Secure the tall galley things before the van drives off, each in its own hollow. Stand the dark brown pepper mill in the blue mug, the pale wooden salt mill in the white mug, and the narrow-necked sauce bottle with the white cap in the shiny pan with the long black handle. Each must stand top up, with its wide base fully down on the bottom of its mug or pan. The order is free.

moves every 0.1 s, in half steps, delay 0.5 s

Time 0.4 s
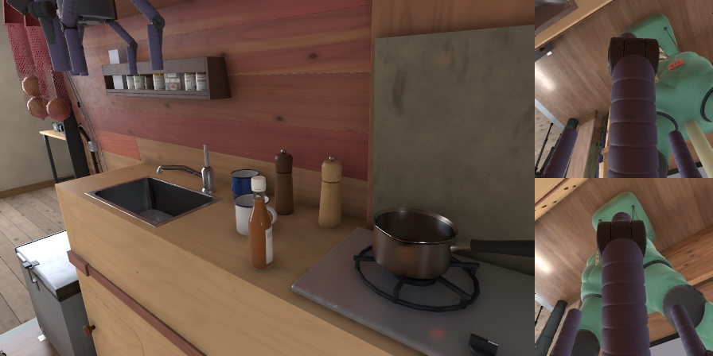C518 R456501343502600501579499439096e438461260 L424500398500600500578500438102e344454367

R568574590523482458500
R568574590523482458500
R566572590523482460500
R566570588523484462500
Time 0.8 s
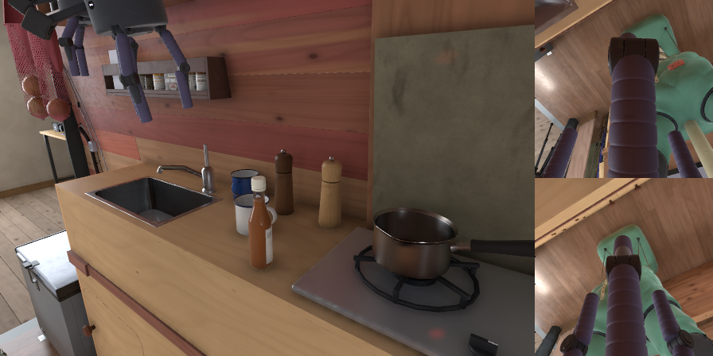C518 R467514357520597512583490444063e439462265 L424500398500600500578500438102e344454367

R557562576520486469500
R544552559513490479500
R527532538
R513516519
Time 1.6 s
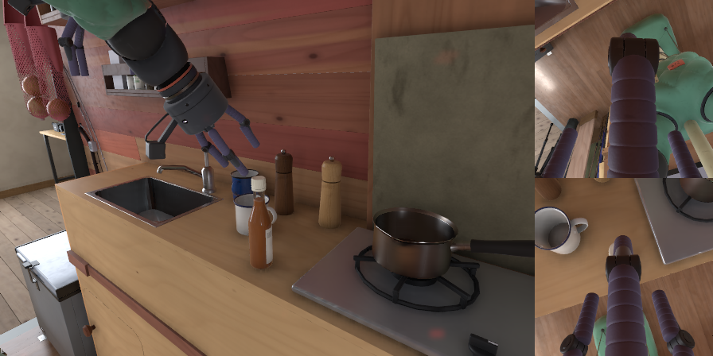C518 R488537384549580535583469454063e442465279 L424500398500600500578500438102e344454367

hold
hold
R498494498
hold
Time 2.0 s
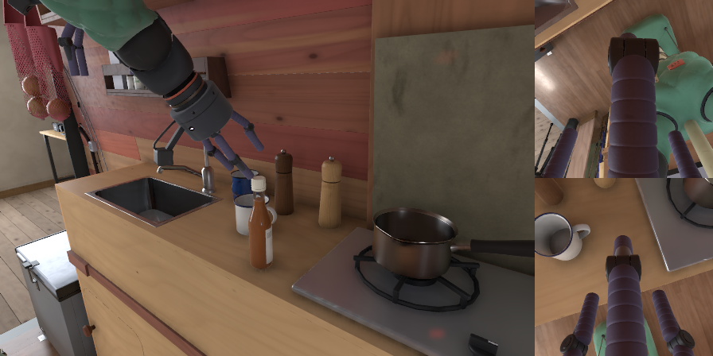C518 R488537385549579537583469454063e442466280 L424500398500600500578500438102e343454367

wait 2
R498498498
R506514506
R519532513
R530550522
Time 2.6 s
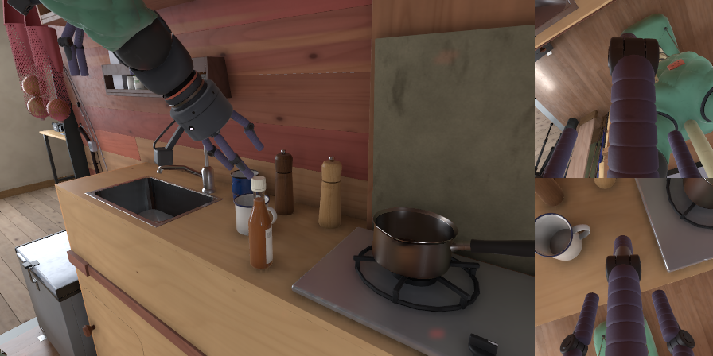C518 R488537385549579537583469454063e442466280 L424500398500600500578500438102e344454367

R536558526
R532550524
R523538516500498500460
R513518507500500498460
R504508502500500500460
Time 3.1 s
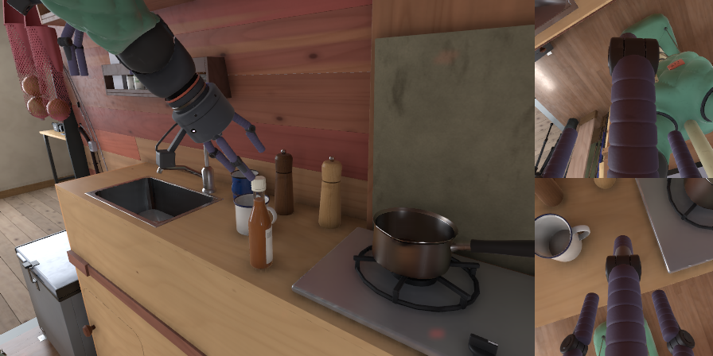C518 R490540386549579537583469454063e443467283 L424500398500600500578500438102e344454367

R500500500
R500498500502500500460
R498498500500500500460
R498498498500500500468
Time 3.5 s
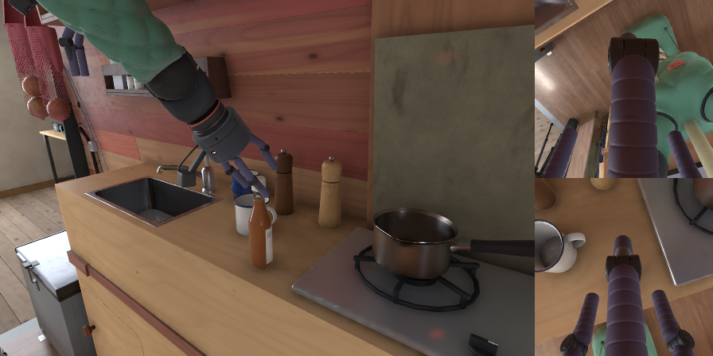C518 R496549390549579536583469454063e446469289 L424500398500600500578500438102e343454367

hold
hold
hold
hold
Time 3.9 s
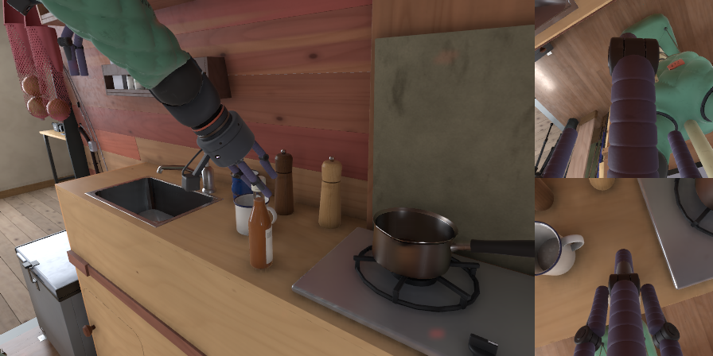C518 R496550391549579537583469454032e446469290 L424500398500600500578500438102e343454367

R498480498
R498462498
R500430500
R498408498
R498394498
R498394498
R498410500
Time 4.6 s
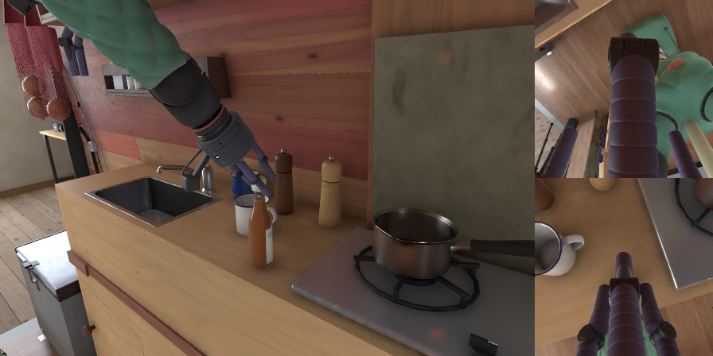C518 R496549391549579536583469454032e446468289 L424500398500600500578500438102e344454367

R498432498
R498460498
hold
R498492498
